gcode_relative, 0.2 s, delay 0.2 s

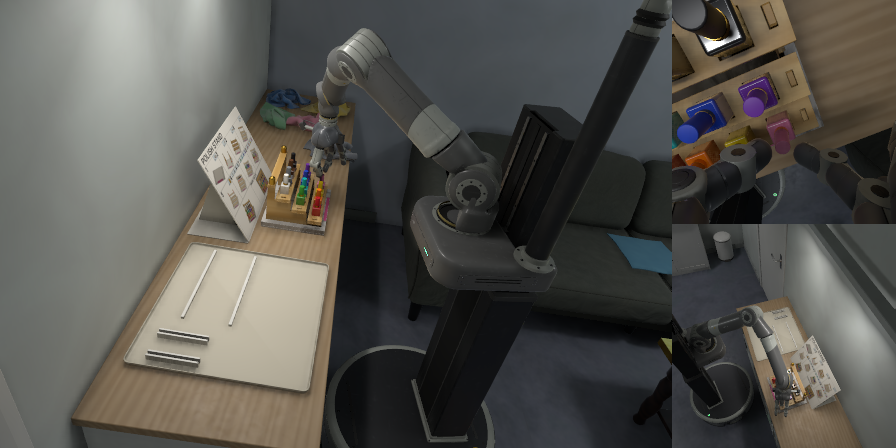R 348 -518 911, -3 -5 -100, -57 -82 6, 18, tips 0 -23 175, 30 101 175, 0 19 178, -30 98 175. Base. Camera 558 920 1687, -16 -81 -57, -99 10 13

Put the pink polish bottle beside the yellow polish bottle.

G91 G1 X0.0 Y0.0 Z0.0 A0.0 B0.0 C0.0 S23.7
M100 (index) 0.0 -1.9 1.2
M100 (ring) 0.0 5.1 -4.9
